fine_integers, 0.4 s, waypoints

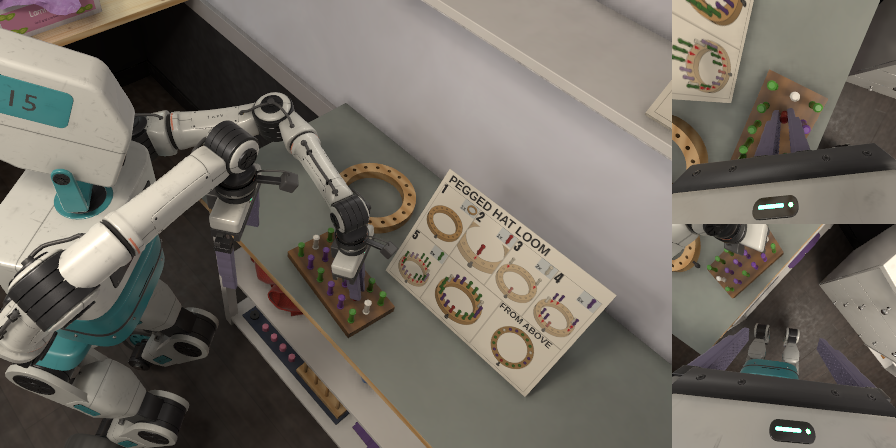R 372 -25 316, 0 0 -100, 0 -100 0, 128. L 589 102 56, 17 -3 -99, -19 -98 0, 14. Base. Camera 590 -592 1178, -6 61 -79, 98 19 8
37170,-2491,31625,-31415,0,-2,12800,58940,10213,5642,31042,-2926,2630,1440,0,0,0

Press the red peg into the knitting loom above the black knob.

37169,-2491,31622,-31415,-1,-2,12800,58726,10941,11944,31069,-2729,2651,0,-13,-1,-1
